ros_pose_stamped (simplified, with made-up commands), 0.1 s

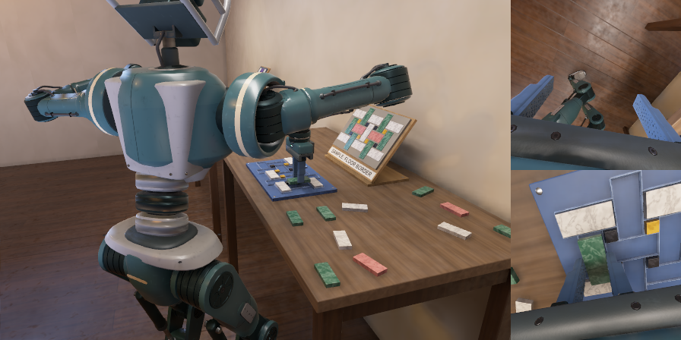R 377 -169 46, 0 0 -100, 70 71 0, 29. L 293 411 152, 0 0 -100, 86 -50 0, 110. Base. Camera -614 -585 485, 81 47 -36, 49 -87 -3
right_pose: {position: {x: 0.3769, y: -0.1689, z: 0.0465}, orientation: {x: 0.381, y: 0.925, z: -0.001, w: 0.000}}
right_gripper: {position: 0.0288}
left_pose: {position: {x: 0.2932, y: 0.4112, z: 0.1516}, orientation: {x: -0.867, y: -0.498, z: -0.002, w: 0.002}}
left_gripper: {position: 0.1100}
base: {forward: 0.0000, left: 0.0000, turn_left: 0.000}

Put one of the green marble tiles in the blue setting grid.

right_pose: {position: {x: 0.3766, y: -0.1698, z: 0.0424}, orientation: {x: 0.381, y: 0.924, z: -0.001, w: 0.000}}
right_gripper: {position: 0.0008}
left_pose: {position: {x: 0.2930, y: 0.4114, z: 0.1514}, orientation: {x: -0.867, y: -0.498, z: -0.001, w: 0.002}}
base: {forward: -0.0001, left: 0.0001, turn_left: 0.000}
